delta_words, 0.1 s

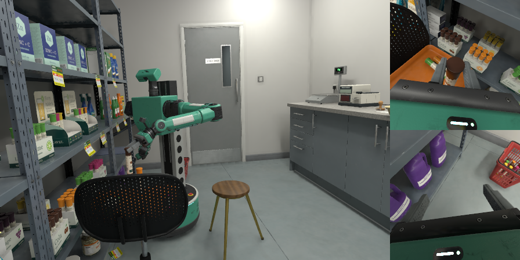R -555 637 2294, -34 56 75, 77 -29 57, 110. L -358 294 1235, -73 46 -50, -56 0 83, 33. Base. Camera 1170, -1 17 99, 100 5 0

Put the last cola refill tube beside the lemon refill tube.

R right 0 tipaway 0 L left 6 up 54 away 6 tipnear 1 ccw 4 tipleft 1 close 5 B500500500
